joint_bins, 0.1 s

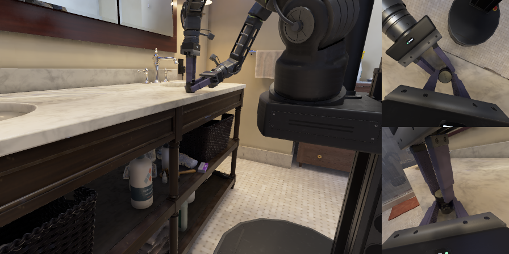R joints 18 30 -9 124 80 55 21, 510 -129 441, 45 81 -38, 87 -49 0, 40. L joints -29 53 14 72 -28 71 -118, 509 -128 482, 0 -1 -100, -18 98 -1, 38. Torso joints 505. Camera 58 720 531, 45 -85 -27, -88 -47 2

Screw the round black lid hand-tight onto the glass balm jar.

128 128 128 128 128 128 128 71 129 128 129 128 128 128 126 0 128
